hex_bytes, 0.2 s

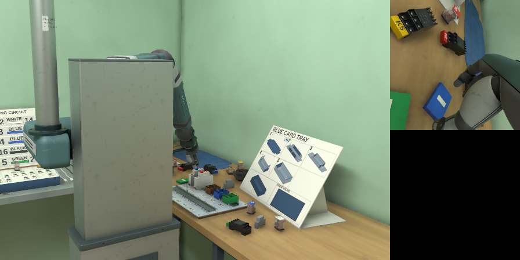R 18 520 1733, 34 94 0, -2 1 100, 43, tips 15 7 124, 15 87 125, 6 44 74. Base. Camera 556, 0 19 98, 100 -2 0

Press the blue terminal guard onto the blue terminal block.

8368028B47F380180D8BF800800800800800800800800800800800800
